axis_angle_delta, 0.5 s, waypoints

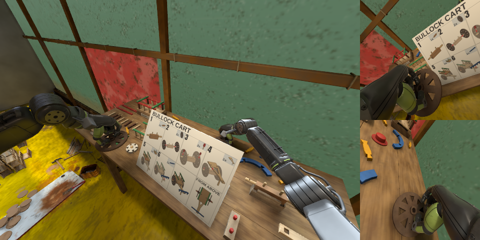R 687 -209 35, 9 -9 -99, 91 41 5, 18, tips 17 23 106, 17 68 107, 6 43 74, -10 40 66, -21 39 59. L 455 307 216, 0 0 -100, -94 34 0, 10, tips 17 -29 107, 18 -63 108, 6 -44 63, -10 -42 56, -22 -42 50. Base. Camera 109 8 581, 81 7 -58, 8 -100 0

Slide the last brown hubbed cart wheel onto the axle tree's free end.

right position: -0.2 0.0 -1.6; rotation: -0.24 -0.11 0.97 0.4; gripper: 1.6; thumb: 0.0 0.1 0.0; index: 0.0 0.1 0.0; middle: 0.0 0.1 0.0; ring: 0.0 0.0 0.1; little: 0.0 0.0 0.0
left position: -0.1 0.0 0.0; rotation: -0.06 -0.92 -0.40 0.4; gripper: 0.0; thumb: 0.1 -1.2 -0.6; index: 0.2 1.3 -0.7; ring: 0.0 0.0 0.0; little: 0.0 0.0 0.0
base: 0.0 0.0 0.0
